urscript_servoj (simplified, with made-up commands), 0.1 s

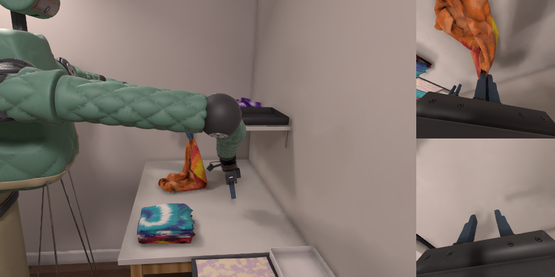R joints 86 8 -117 84 -103 60 -87, 790 140 872, 18 0 -98, 17 99 3, 40. L joints 22 83 -35 117 81 -56 -20, 653 498 1026, 34 -28 -90, 75 65 9, 3. Torso joints 824. Base. Camera 442 -1033 1472, 19 94 -27, 98 -19 2
right: servoj([1.5029, 0.1426, -2.0471, 1.4632, -1.7978, 1.0392, -1.5268])
right: rq_move(161)
left: servoj([0.3764, 1.4404, -0.6056, 2.0428, 1.4170, -0.9698, -0.3538])
left: rq_move(249)
set_torso([0.824])
set_base([0.000, 0.000, 0.0000])

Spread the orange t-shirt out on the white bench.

left: servoj([0.3735, 1.5093, -0.5811, 2.0933, 1.5136, -0.9277, -0.4480])
left: rq_move(254)
set_base([0.000, 0.000, -0.0003])
